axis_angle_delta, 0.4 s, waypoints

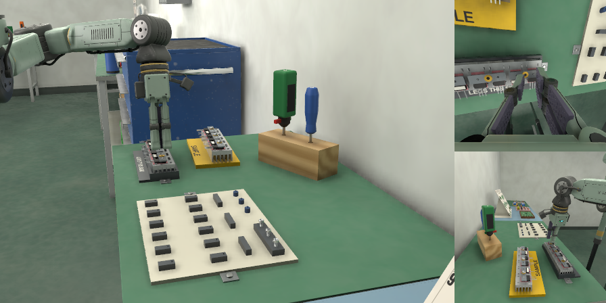R 566 71 840, 1 -24 -97, 2 -97 24, 20. Base. Camera 499 -941 1130, 20 93 -30, 98 -22 -1

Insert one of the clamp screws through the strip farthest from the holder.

position: 3.4 -8.5 1.4; rotation: 0.15 -0.20 -0.97 22.8; gripper: 1.6
base: 0.0 0.0 0.0
